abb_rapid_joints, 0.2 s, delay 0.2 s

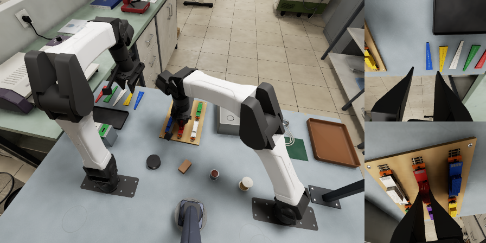R joints 56 43 62 67 105 59, 327 83 47, 30 -2 -95, 6 100 0, 14. L joints 0 10 86 70 90 -16, 392 315 148, 22 1 -97, 26 96 7, 40. Camera -87 12 636, 59 10 -80, 16 -99 0
T_ROB_R: MoveAbsJ [56.2,42.7,61.7,66.7,105.3,58.6], vmax, fine, tool0;
T_ROB_R: g_MoveTo 14.3;
T_ROB_L: MoveAbsJ [-0.3,10.5,86.3,70.3,90.4,-16.2], vmax, fine, tool0;
T_ROB_L: g_MoveTo 40.0;

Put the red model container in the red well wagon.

T_ROB_R: MoveAbsJ [55.8,40.9,63.9,64.4,104.8,58.7], vmax, fine, tool0;
T_ROB_R: g_MoveTo 11.3;
